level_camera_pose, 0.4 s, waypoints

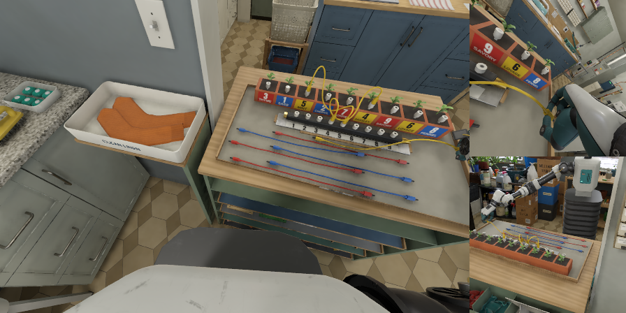R 719 538 351, 20 98 5, 50 -15 85, 2, tips 18 35 106, 19 58 108, 7 45 63, -10 43 56, -22 42 51. Base. Head 3 57. Camera 631, 0 85 53, 100 1 0
R680634338520598505550485585002t500500500i500500500m500500500r500500500l500500500 B500500500 E500500

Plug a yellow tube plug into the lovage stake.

R673630343496594534569478569000t501509496i502490494r500499500
